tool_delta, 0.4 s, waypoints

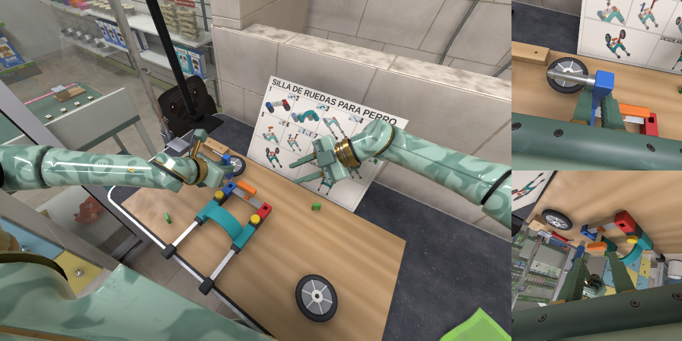R 112 443 360, -77 63 7, 27 42 -86, 34. L -83 470 404, 47 63 62, 79 1 -61, 13. Base. Head 22 50. Camera 599, 0 77 64, 100 0 0

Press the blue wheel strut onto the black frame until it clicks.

R500500500500500500500 L492499506500500500487 B500500500 E499500
